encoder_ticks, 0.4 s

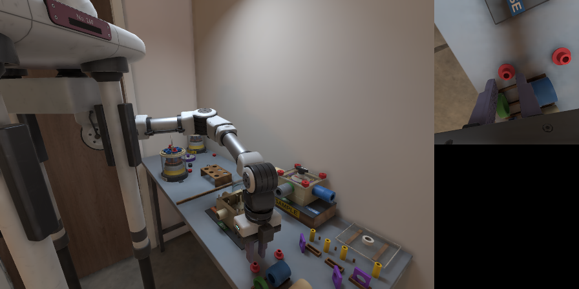R joints 66 94 101 90 86 79 -6, 51 -524 56, 0 0 -100, 51 -86 0, 26. Torso joints 672. Base. Camera -359 -486 491, 94 13 -31, 13 -99 -2
2795,3113,3201,3070,3027,2943,1983,26,672,0,0,2048

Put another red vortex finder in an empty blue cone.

2796,3106,3208,3068,3035,2934,1983,26,672,0,0,2048
